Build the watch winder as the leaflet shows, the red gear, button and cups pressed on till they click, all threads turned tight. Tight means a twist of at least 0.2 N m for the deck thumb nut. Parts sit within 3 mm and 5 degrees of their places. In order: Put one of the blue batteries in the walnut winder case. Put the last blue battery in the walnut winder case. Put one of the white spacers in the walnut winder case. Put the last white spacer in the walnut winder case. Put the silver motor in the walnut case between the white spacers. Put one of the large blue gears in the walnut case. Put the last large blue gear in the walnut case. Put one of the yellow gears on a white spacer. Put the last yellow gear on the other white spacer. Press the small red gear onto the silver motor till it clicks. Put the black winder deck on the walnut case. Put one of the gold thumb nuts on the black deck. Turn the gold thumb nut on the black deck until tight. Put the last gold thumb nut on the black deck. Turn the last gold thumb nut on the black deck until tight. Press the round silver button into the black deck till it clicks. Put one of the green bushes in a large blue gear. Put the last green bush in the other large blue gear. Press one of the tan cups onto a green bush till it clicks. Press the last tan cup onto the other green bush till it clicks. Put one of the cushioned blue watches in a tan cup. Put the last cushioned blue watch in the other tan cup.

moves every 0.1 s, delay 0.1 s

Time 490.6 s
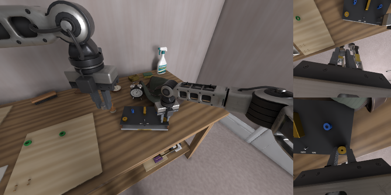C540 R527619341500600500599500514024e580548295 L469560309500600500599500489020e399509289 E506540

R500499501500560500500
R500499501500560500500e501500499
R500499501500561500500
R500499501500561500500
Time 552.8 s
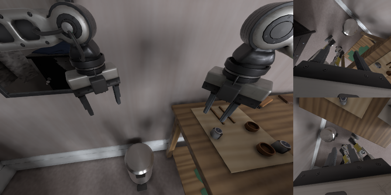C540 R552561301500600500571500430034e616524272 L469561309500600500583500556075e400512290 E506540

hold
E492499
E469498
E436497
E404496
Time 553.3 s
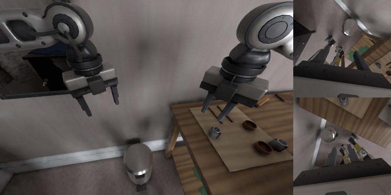C540 R550561303500600500574500432034e614524276 L467561307500600500581500559075e398512286 E504540

E383495
E380494
E396495
E428496
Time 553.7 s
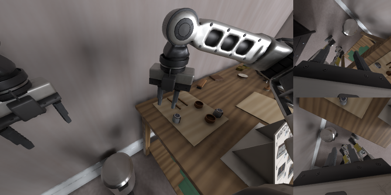C539 R513561316500600500596500470034e583524319 L436561284500600500547500588075e383512236 E478539

hold
hold
hold
hold
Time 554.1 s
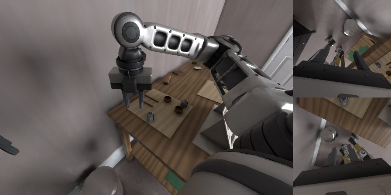C538 R492562316500600500600500495034e558525336 L425561266500600500524500597075e385512206 E464538

hold
hold
R501501501500500500503
R505504505
R511508510499499500503
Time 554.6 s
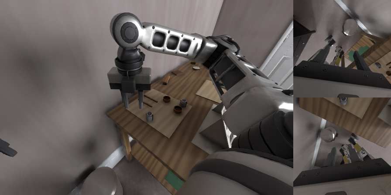C538 R491562316500600501600500495037e558525336 L424562266500600500524500597075e385513206 E464538

R521514519498498500500
R529520526498498500505
R533523531498498500500
R535524532497497500504
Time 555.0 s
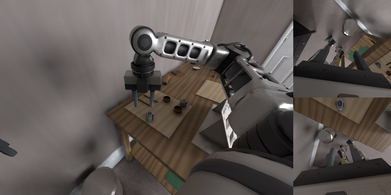C538 R501569325500600498600500498045e569529334 L424561266500600500524500597075e385512206 E464538

R535525532497497500500
R535525532498498500505
R535524532498498499500
R535524532498497499504
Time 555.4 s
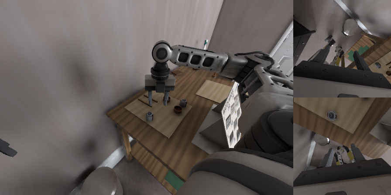C538 R516580339500600494600500501054e585534327 L424561266500600500524500597075e385513206 E464538

R534524533498497500500
R535524533497497500505
R535524532497498500500
R535524532498498500504
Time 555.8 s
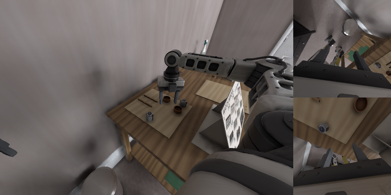C538 R531590353501599489600500505063e592536322 L424561266500600500524500597075e385513206 E464538

R534524532498497500500
R534524532498497499505
R534525532498497499500e494501506
R533527531498497500500e490503508
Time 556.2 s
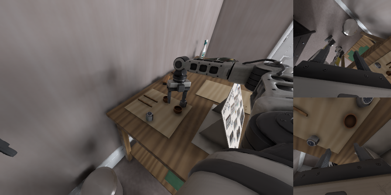C538 R546601367501599485600500509072e593538321 L424561266500600500524500597075e385512206 E464538

R527531526499498500500
R519536518499499500500
R509529509
R503518503501499500503
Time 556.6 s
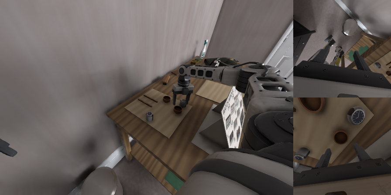C538 R557614377501598482599501511072e588541324 L424561266500600500524500597075e385512206 E464538

R500510500
R500506499500500499500
R499503500
hold
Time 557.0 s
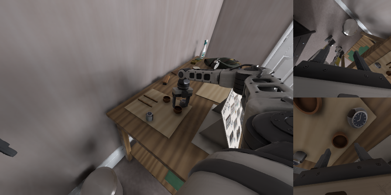C538 R557618377502598483599500512075e587542325 L424562266500600500524500597075e385513206 E464538

R500501500
hold
R500500500
hold
R499500501
R498505502
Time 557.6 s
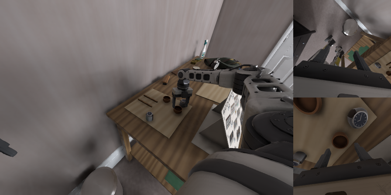C538 R557619377502598483599500512075e587543325 L424562266500600500524500597075e385513206 E464538

R497510504500500501500
R498513503
R499513502
R499513501
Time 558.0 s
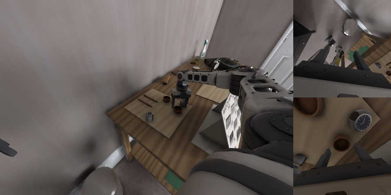C538 R556622378502598483599501512075e585544326 L424562266500600500524500597075e385513206 E464538

R500513501
R500512500
R500511500
hold
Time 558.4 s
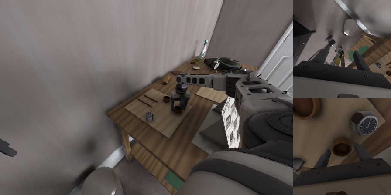C538 R556628378501599483599501512075e583547327 L424562266500600500524500597075e385513206 E464538

hold
hold
R500500500500501500460
R500500500500501500460
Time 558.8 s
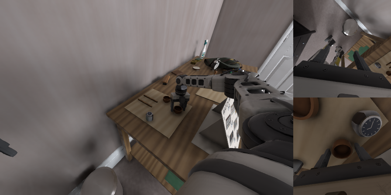C538 R556629378502598483599501512075e582547327 L424562266500600500524500597075e385513206 E464538

R500500500500500500460
R500500500500500500490
R500500500500500500490
R500500500500500500490
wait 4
R498492498
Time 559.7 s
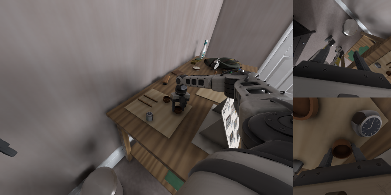C538 R556629378501598483599501511057e582547327 L424562266500600500524500597075e385513206 E464538

R495483495
R486473486501499500500
R476468477502498500500
R470465471502497500500
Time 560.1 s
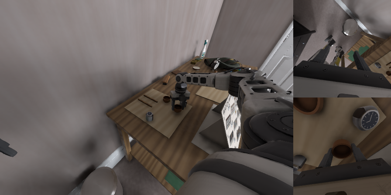C538 R553623375502599484599500512057e586544325 L424562266500600500524500597075e385512206 E464538

R468466468502497501500
R468467468502498501500
R468467468502498501500
R467467468501498501500e501490501
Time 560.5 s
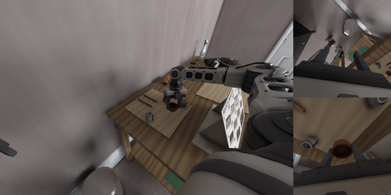C538 R540608362502599488599500516057e592540322 L424562266500600500524500597075e385513206 E464538

R467466468501497500500e496491504
R467466468502497500500
R467468468502498501500
R467467468502498501500
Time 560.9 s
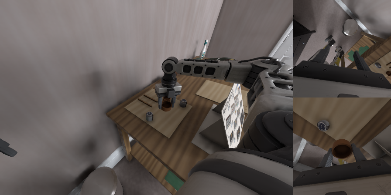C538 R526594348502600491598500520057e590536323 L424561266500600500524500597075e385512206 E464538

R468467468502497500500
R468467468502497500500
R467467469502498501500
R467467469502498501500
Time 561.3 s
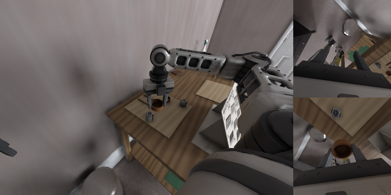C538 R512579335501600495597500523057e582534328 L424561266500600500524500597075e385512206 E464538

R468467468502497501500
R469468469502497500500e462482513
R470470471501498500500e461480510
R477477477501499500500e470479505
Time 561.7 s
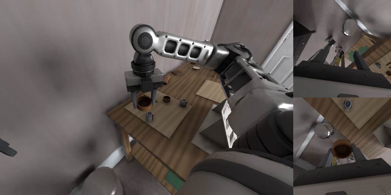C538 R498565321500600499596500527057e567528335 L424561266500600500524500597075e385512206 E464538

R485485485501499501500e484481501
R493493493e493488499
R498498498
hold
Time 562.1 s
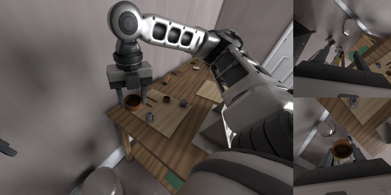C538 R491558314500600501596500528057e557521336 L424562266500600500524500597075e385513206 E464538

hold
hold
B499500497
B499500493
B500500487
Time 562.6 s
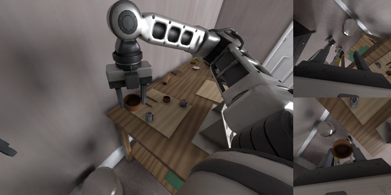C538 R491558314500600500596500528057e558521336 L424561266500600500524500597075e385512206 E464538

B500500481
B500500476
B500500471
B500500466
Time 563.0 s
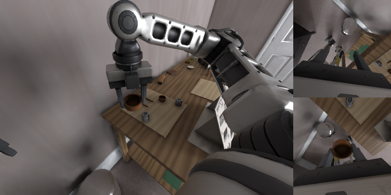C538 R491558314500600500596500528057e558521336 L424561266500600500524500597075e385512206 E464538

L500500501 B500500461
R501500501 B500500456
B500500451
L501500500 B500500447
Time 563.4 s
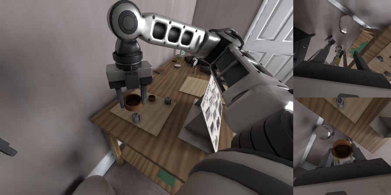C538 R491558314500600500596500528057e558521336 L424561266500600500524500597075e385512206 E464538

B500500443
B500500439
B500500435
B500500431
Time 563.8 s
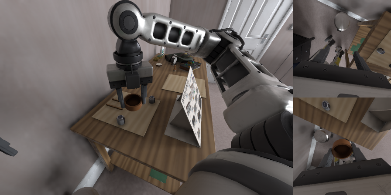C538 R491558314500600500596500528057e558521336 L425561266500600500524500597075e385512206 E464538

B500500428
B500500425
B500500423
B500500420
